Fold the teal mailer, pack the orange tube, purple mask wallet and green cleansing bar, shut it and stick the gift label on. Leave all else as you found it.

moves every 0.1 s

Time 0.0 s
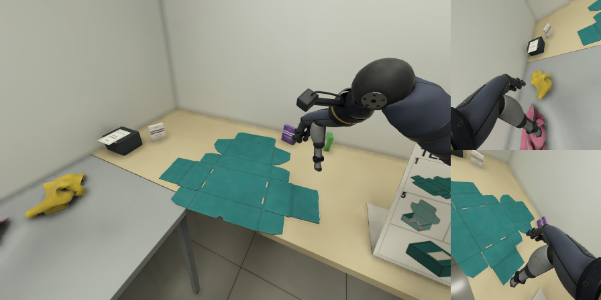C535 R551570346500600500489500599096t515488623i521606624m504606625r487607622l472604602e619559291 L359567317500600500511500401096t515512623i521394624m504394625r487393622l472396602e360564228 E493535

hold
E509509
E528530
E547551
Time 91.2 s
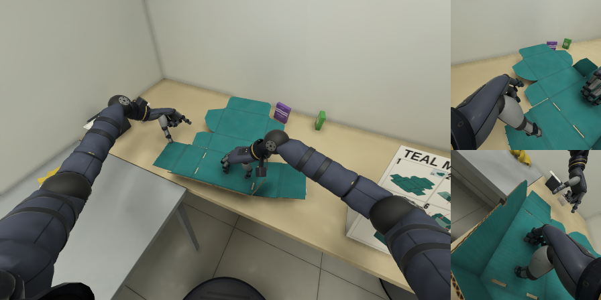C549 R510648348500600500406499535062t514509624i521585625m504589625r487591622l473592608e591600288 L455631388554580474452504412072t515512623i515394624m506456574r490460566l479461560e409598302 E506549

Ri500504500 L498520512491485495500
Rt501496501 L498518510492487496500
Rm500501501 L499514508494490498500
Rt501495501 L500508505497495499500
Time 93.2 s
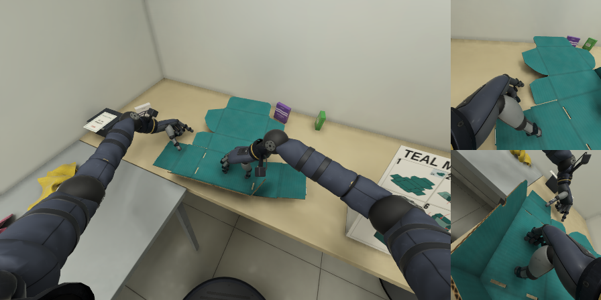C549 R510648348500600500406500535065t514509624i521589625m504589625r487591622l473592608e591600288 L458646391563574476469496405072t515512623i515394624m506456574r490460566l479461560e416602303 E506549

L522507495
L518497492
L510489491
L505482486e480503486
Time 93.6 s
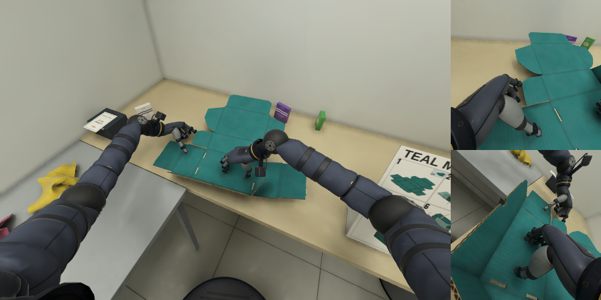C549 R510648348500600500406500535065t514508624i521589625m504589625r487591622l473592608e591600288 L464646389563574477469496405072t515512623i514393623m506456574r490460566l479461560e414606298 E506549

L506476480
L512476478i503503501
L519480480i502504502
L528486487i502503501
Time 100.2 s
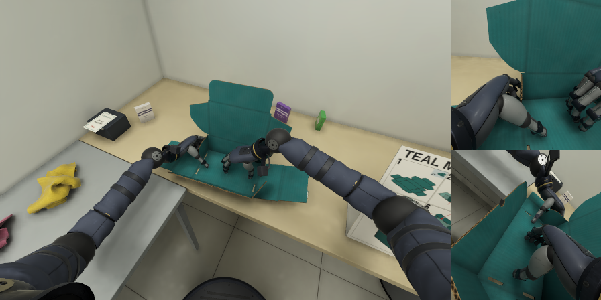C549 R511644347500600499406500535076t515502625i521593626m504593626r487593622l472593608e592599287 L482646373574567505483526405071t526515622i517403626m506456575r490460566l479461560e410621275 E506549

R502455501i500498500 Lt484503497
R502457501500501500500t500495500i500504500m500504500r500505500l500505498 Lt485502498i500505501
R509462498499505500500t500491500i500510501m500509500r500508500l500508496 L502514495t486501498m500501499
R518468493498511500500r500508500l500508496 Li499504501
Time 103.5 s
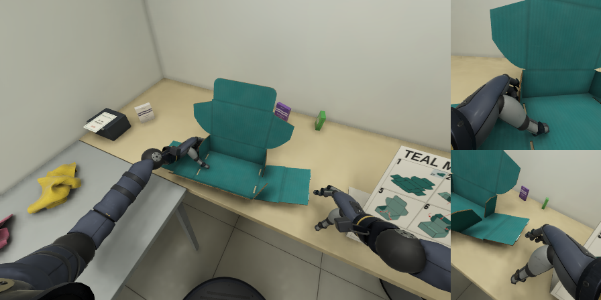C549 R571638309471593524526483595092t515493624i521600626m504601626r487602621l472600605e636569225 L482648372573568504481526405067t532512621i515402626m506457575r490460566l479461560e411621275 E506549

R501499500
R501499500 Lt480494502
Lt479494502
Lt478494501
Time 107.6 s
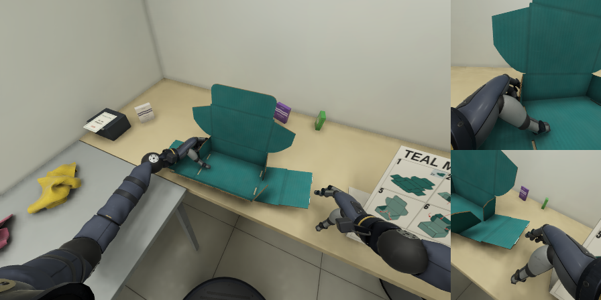C549 R571637308471593524526483595092t515493624i521600626m504601626r487602621l472600605e637568225 L483646372578562508478540411066t534511622i516404626m506457575r490460566l479461560e414624273 E506549

R500502501 L502508499t472495501
Re499498501 L502509499t472495501e507499496
Re499496501 Lt471495500e510495495
Re498495500 Lt470495500e514493495
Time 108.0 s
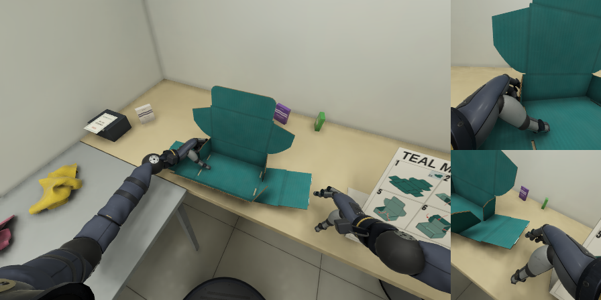C549 R571640308471593524526483595092t515493624i521600626m504601626r487602621l472600605e636570225 L483648372578562508478540411065t533511622i516404626m506457575r490460566l479461560e414624273 E506549

Re497496500 Le515492495
R500501501500500500500e497496499 Lt471494501e516492495
Re497496499 L502508500t470495500e515493496
R500500502 Le512496496
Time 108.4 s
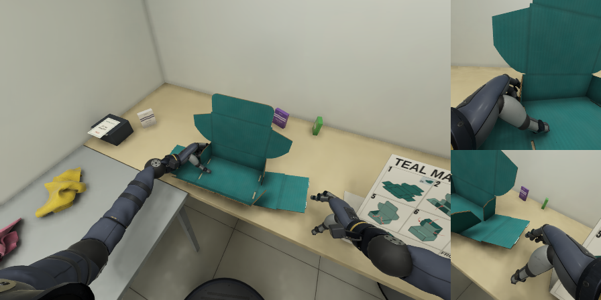C549 R571646308471593524526483595092t515493624i521600626m504601626r487602621l472600605e635574225 L484654372578562508478539411066t533511622i515404626m506457575r490460566l479461560e418625273 E506549

Lt469495500
Lt469494500
Lt468494500
hold
Lt466494499
Lt467494499
hold
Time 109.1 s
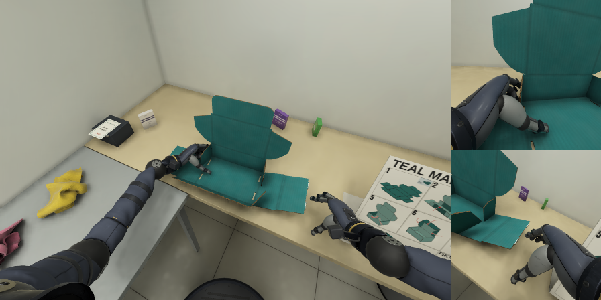C549 R571647308471593524526483595092t515493624i521600626m504601626r487602621l472600605e635575225 L484655372578562508478539411066t532511622i515404626m506457575r490460566l479461560e418626273 E506549

R500504499500501500500 Lt466494499i502504501
R498510492500503500500
R495514488500505500500 Lt466494499
R492514488500505500500 Lt465493498
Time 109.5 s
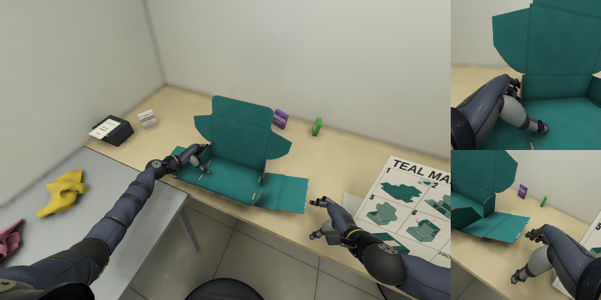C549 R570650305472592526530483594092t515493624i521600626m504601626r487602621l472600605e634578224 L484655372578561508478539411066t531511622i515404626m506457575r490460566l479461560e418626273 E506549

R487511494500504500500 Li503505501
R480506503 Lt464493498
R478499509500501500500 Lt464493498
R481489509502501501500 Li504505502
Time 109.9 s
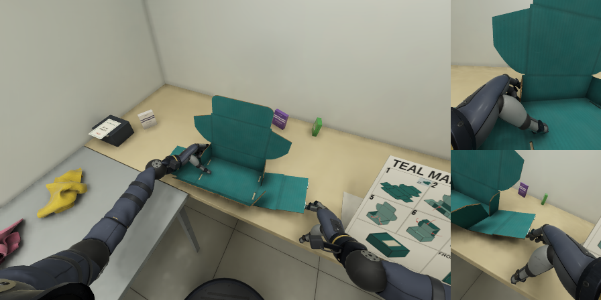C549 R563653305473592528533482593092t515493624i521600626m504601626r487602621l472600605e630588224 L484655372579561508479539410066t530511623i515404626m506457575r490460566l479461560e418626273 E506549

R480481507504502501500 Li504505502
R474476507507504500500i500502499 Li504505502
R468476510509506497500
R464480512511507495500e464550510 Lt465493498i503505501
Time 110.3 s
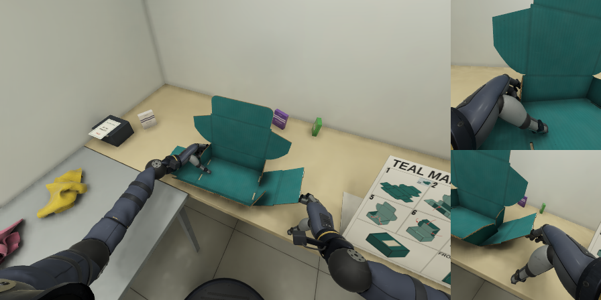C549 R552643308476589538538473588092t515493624i521599626m504601626r487602621l472600605e623600226 L484655372579561508479539410066t530511623i516403626m506457575r490460566l479461560e418626273 E506549

R463486512512508494500i500504498e455552511 Lt466493498i503504501
R464492512512509494500i500505497e448550509
R466498510512510493500i501507497e445545507 Li503502501
R469502508511512493500i501508496e445537506 Lt467494498
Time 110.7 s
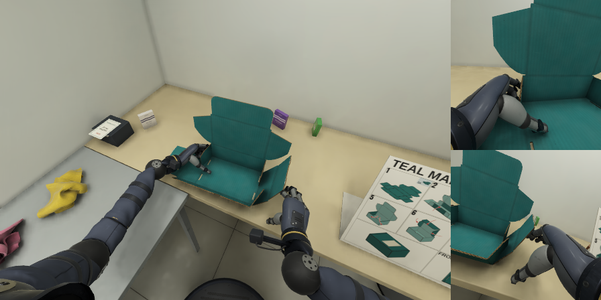C549 R537639313490582556546454576092t515493624i520599626m504601626r487602621l472600605e602621230 L484655372579561508479539410066t530511623i516403626m506457575r490460566l479461560e418626273 E506549

R472504507509513493500i501510495 Li503503501
R474504508508513494500i501510495 Li503503501
R476502509506513495500
R480499512503512498500i501504498 Lt467494498i502502500
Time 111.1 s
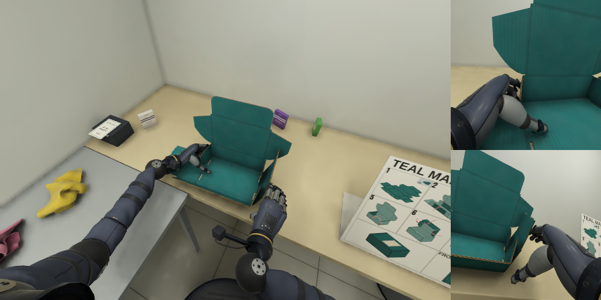C549 R527639316510575566555441559096t515493624i521609621m504601626r487602621l472600605e579632233 L484655372579561508479539411066t530511623i516402626m506457575r490460566l479461560e418626273 E506549

R487496516500508500500i501500500 Li502501500
R497494519i501497502 Lt468494498
R504494520499498500500i501495502
R506497520499496500500i501494503e510496513 Lt469495498i502502501
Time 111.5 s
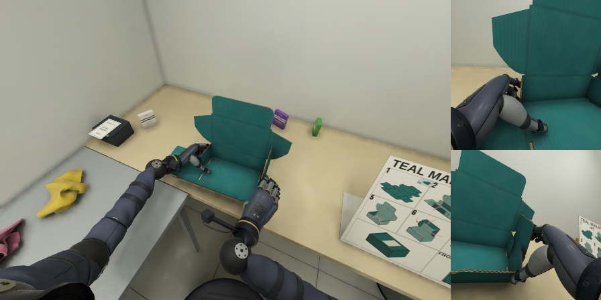C549 R524637322514575565559441555096t514492624i522608622m504601626r487602621l472600605e572634238 L484655372579561508478539411066t529510623i516401625m506457575r490460566l479461560e418626273 E506549

R506499519499496501500i500494502 Li502503501
R506500518499497501500t501501500i500495502 Lt469495498
R504500514i500496502 Li502504501
R502501508500499500500i500497502
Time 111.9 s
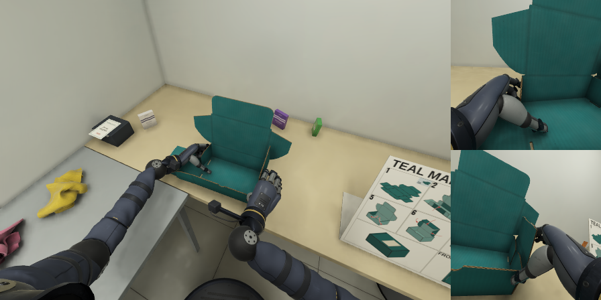C549 R526636328510575565557442558095t515491624i521602625m504601626r487602621l472600605e575633242 L484655372579561508478539411066t530510623i516401625m506457575r490460566l479461560e418626273 E506549

Lt469495498i501504501
Rt501503501 L500511500t472495498i501505501
Lt471495498
Rt501504501i500498500 Lt474496499
Lt473496499i502505501
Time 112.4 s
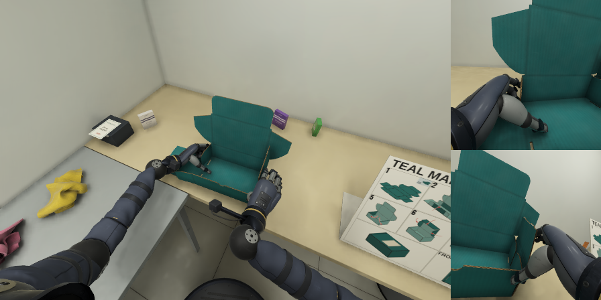C549 R527636329510575565557442558094t515491624i521600626m504601626r487602621l472600605e575633242 L484655372578561508478540411066t530510623i515402625m506457575r490460566l479461560e418626273 E506549

R500501503 Lt476496500
Rt501503501i501502498 Li501506502
Ri501505497 Li501506502
Rt501503501i501506497 Lt477497500
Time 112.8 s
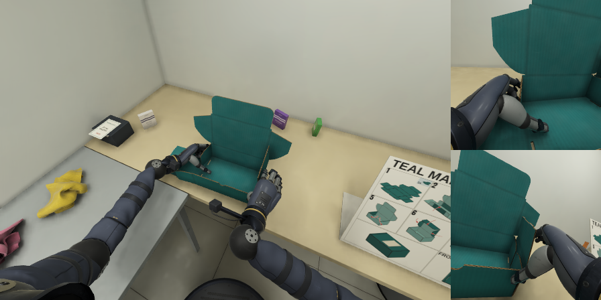C549 R527636329510575565557442559092t515492624i521598627m504601626r487602621l472600605e575632242 L484655372578562508478540411066t531510623i516402626m506457575r490460566l479461560e418626273 E506549

Ri501506496
Ri501505498 Lt478496500i501506501
Rt501503501 Li501505501
Lt477496500
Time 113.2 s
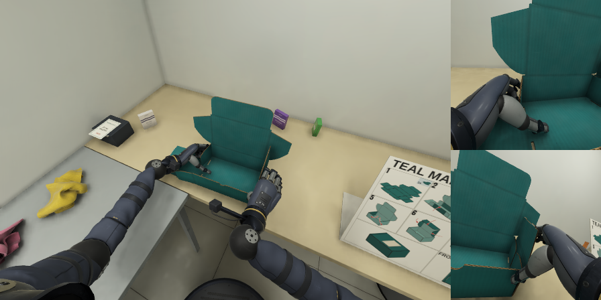C549 R527636329510575565557442559095t515492624i521603623m504601626r487602621l472600605e576632242 L484655372578562509478541411066t531511622i516403626m506457575r490460566l479461560e418626273 E506549

Ri500500501 Lt477496501i501504501
Ri500499501 Lt477495501
Rt502503501i500498502 Lt476495501
Ri500497501 Lt475496500
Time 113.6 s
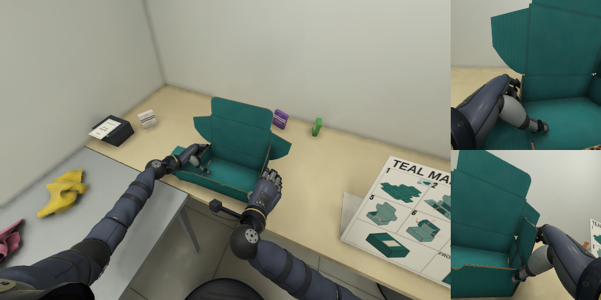C549 R527636329510575565557442559095t515493624i521604624m504601626r487602621l472600605e576633242 L484655372578562509478541411065t531510623i516403626m506457575r490460566l479461560e418626273 E506549

Ri500497501 Lt474496500
Ri500497501 Lt473496500
Ri500498501 Li500504501
Ri500497501
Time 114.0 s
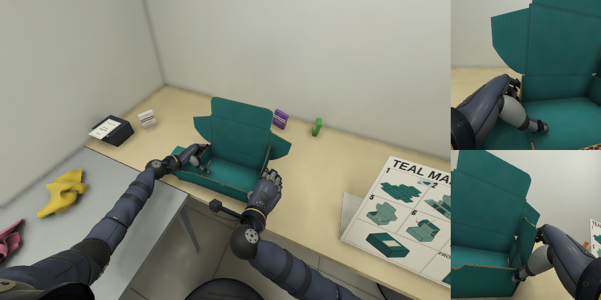C549 R527636329510575565557442559093t515493625i521602625m504601626r487602621l472600605e576632242 L484655372578562508478541411065t531510623i516402626m506457575r490460566l479461560e418626273 E506549

Lt472496500
Rt501502500 Lt471496500i501504501
Lt471496499
Lt470496499i501503501
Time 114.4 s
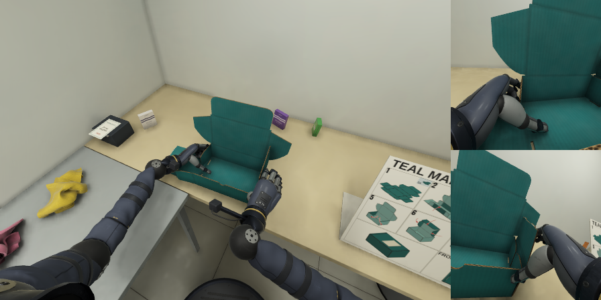C549 R527636329510575565557442559093t515493624i521601626m504601626r487602621l472600605e576632242 L484655372579561508478540411066t530510623i515402626m506457575r490460566l479461560e418626273 E506549

Ri501499500
Lt470495499i502503501
R500503504497500501500
R501505506492500503500 Lt469495499i502503501
R502506508488499506500 Lt469495498
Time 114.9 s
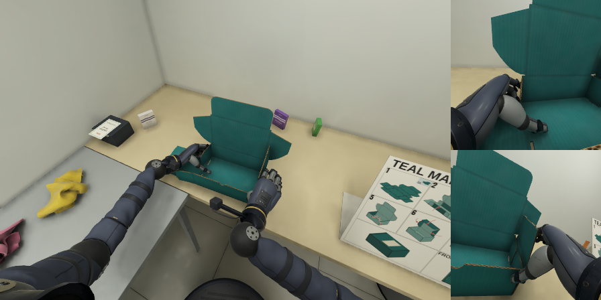C549 R527637330508579561558446561092t515493624i521600626m504601626r487602621l472600605e575633242 L484655372579561508478540411066t530510623i515401626m506457575r490460566l479461560e418626273 E506549

R503507510486499507500
R501507510487497504500t500501501 Lt468495498i502503501
R498504509490493499500i500501500e504497513 Lt467494498
R495502509492489494500 Lt468495498i502502500
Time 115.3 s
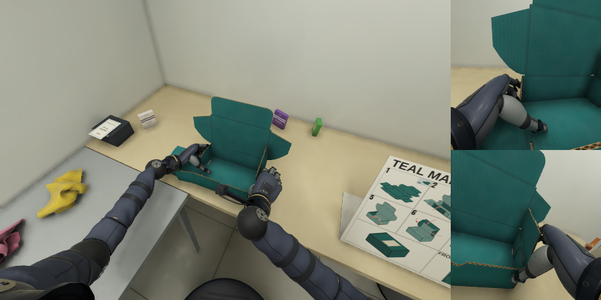C549 R527639332501589546557461573093t515492624i521600625m504601626r487602621l472600605e575632246 L484655372579561508478540411066t529510623i515400625m506457575r490460566l479461560e418626273 E506549

R494502509492488492500
R494503509490490492500i502500500
R494505509487492493500t500499500
R494509508487494495500 Li503503501
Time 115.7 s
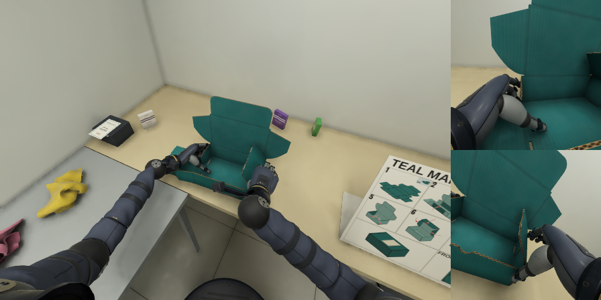C549 R525639334505594534542467585092t515494625i518601625m504601626r487602621l472600605e575630253 L483655372579561508478540411065t528508624i515400625m506457575r490460566l479461560e418626273 E506549

R495513505490497497500 Lt470497497i503504502
R497517501494499499500i504499501 Lt471497498i503505502
R498519499i505499501 Li503506502
R499520499496499500500 Lt472497498i503508502
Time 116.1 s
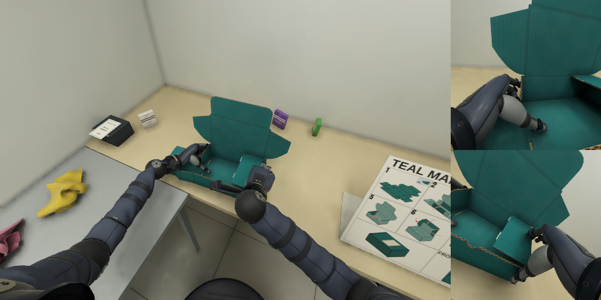C549 R524642334507595529539471587096t515493624i522603625m504605624r487602621l472600605e573630255 L484655373578561509479540411065t528508624i515399625m506457575r490460566l479461560e418626274 E506549

Rm500495502 Lt473497498
R501513503495499500500i501496501m501492503 Lt474497498
R501508505493499499500i500495501m501491504 Li502507502
R501503507491500499500m501490504 Lt474497499i502508502
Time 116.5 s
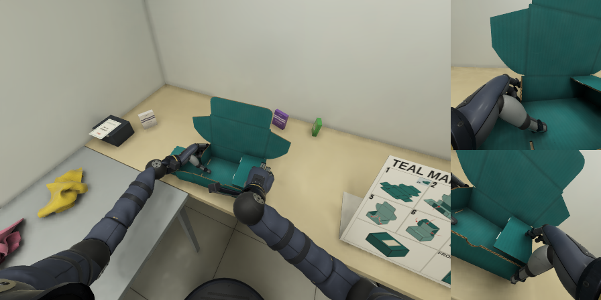C549 R524642334509595529538470587096t515493624i523603625m504606623r487602621l472600605e573630255 L484655373578561509479540411065t529509623i515401625m506457575r490460566l479461560e418626274 E506549

R501500508491500498500i499496500m501491503e495496514 Lt475497499
R499500508492498496500m501492502e496495515
R497503507492495492500t500501500i498499499e495494516
R494505506491492489500i499501500m502496501 Li502507502
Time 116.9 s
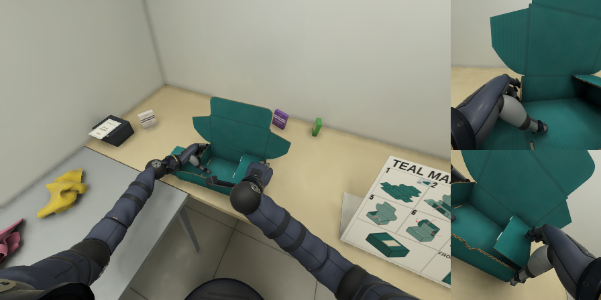C549 R524640335517596520534475591093t515490624i522598625m501598626r487602621l472600605e570628261 L483655372578561509478540411065t529510623i516402626m506457575r490460566l479461560e418626273 E506549

R491507505491490488500t499504501 Lt475496500
R490509505490490487500t499501501i499502501m504501501r500502500l500503499
R492510504490491486500i500504499m504502500
R495508501491489489500t501498500i500506499m503505500r500504500l500504498
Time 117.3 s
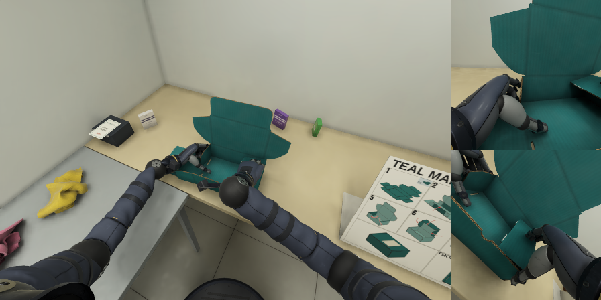C549 R521642336534593512517481597095t514491624i521602626m504601627r487603621l472602604e567626267 L484655372578561509478541411066t530510623i516401626m506457575r490460566l479461560e419626273 E506549

R499507496494486495500t501497500m502505500 Li502507501
R504505492496484500500t501501501i500501500m501499500r500498500l500499501 Lt474496499i502506501
R506504491497483503500i500498501 Lt473496499
R507504492498482505500t500504501m499499499r500496500l500497502e535496488
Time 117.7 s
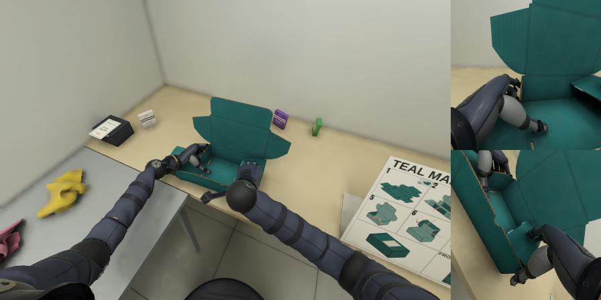C549 R521643333534593515494486599096t515490624i521604625m506606626r487603621l472602603e575625265 L484655372578561509478540411065t530510623i516402626m506457575r490460566l479461560e418626273 E506549

R508504494498482505500t500509502i500494502m498498500 Lt472496499i501505501
R508504495498482505500t500518503i500490502m499496500
R508504496498482506500t500526502i500484503m499492501 Li501506501
R508504497498482506500t501525501i500484503m500492501r500497500l500498501
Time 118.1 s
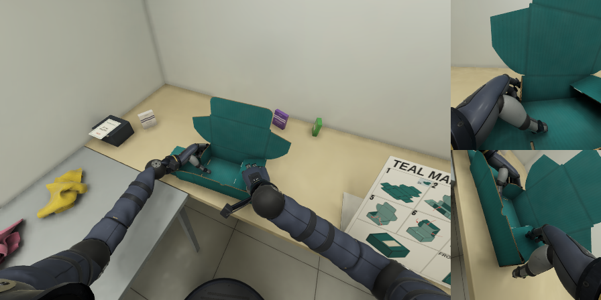C549 R524643331521595521468486594078t515507627i521598626m504602625r487602621l472601604e590622260 L484655372579561508478540411065t530510623i516403625m506457575r490460566l479461560e418626273 E506549

R508504500498482505500t502533496i500479502m500490501r500496500l500497502 Li501506502
R507504503497483505500t501517497i500485500m500493500r500494500l500496502 Lt472495500i501507502
R507503506496483505500t499481498i500498498m500491499r500490500l500492504 Li501506502
R506503507496482505500t499472498i500500496 Lt473496499
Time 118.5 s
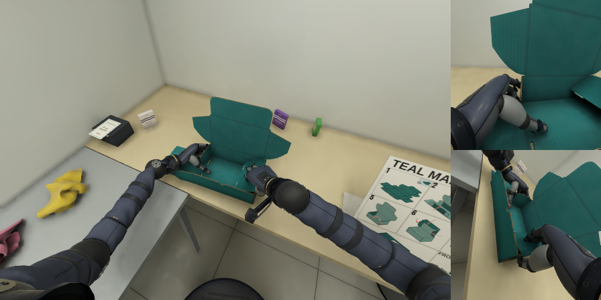C549 R526644331508597522446485583048t516527625i521587627m504593626r487595621l472596607e602615258 L484655372579561509478540411065t529510623i515402626m506457575r490460566l479461560e418626273 E506549

R506503507496482505500t499468498i500507497m500501499r500499500l500499500
R506504507496483505500t500489499i500502499m500498500r500499500l500499500 Lt472496498
R505504508496484505500t500499500 Lt472495499i502506501
R503504510496485504500t500507501i500496501m500499501r500496500l500497501
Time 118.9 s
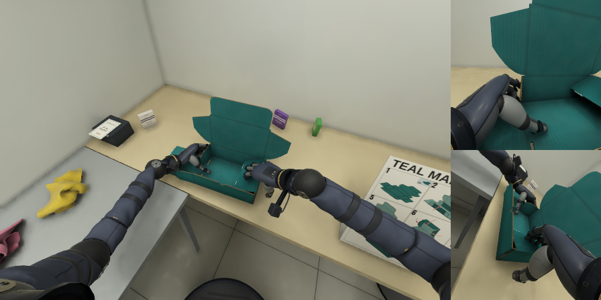C549 R527644333497598519429484569077t515500624i521591624m504592625r487591621l472592608e611606261 L484655372579561509478540411066t529510623i515401626m506457575r490460566l479461560e418626273 E506549

R502503510496485503500t500503501r500496500l500496501 Lt472495499i502505501
R501503510496485502500t500508501i500494501m500498501r500494500l500494501
R501503510496485503500m500497500
R501503510497485503500e500488515
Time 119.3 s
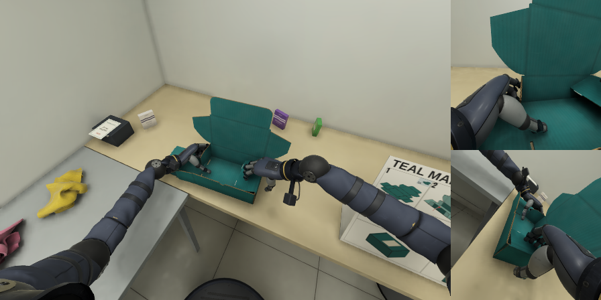C549 R528644337488599512415484550064t515508625i521586626m504590626r487585621l472586609e613600267 L484655372579561508478540411065t529509623i515402625m506457575r490460566l479461560e418626273 E506549

R501502509497487502500t500504500i500496500m500498500r500497500l500498500 Li502505501
R500502508498490502500m500498500
R500502504t500503500i500496500m500497500r500497500l500498500 Lt473496499i503506501
Rt500503499i500496499m500497499r500497500l500498500 Li502506502
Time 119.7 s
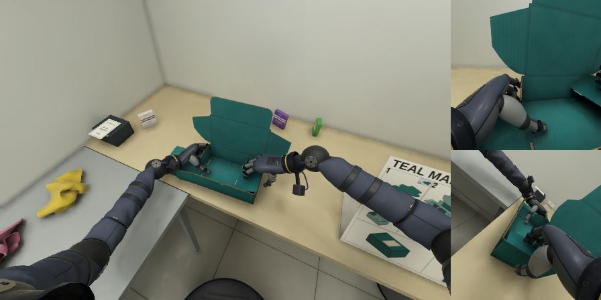C549 R528645339483598507409482537058t515512625i521583626m504587626r487582621l472584609e612598271 L484655372578561508478540411064t529509623i516403625m506457575r490460566l479461560e418626273 E506549

Rt500503499i499495499m500497499r500497500l500497500 Li502506502
Rt500497499i499501500m500498500r500503500l500503500
hold
Rr500504500
